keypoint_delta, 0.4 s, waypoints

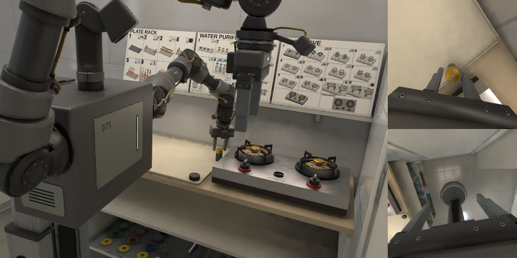R 108 152 577, 0 100 0, -34 0 -94, 110. L 155 560 1486, -4 98 17, 98 0 20, 43. Base. Camera 631, 2 30 95, 100 -5 0

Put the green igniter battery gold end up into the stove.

R500500500 L500497499480499497522499506 B500500500
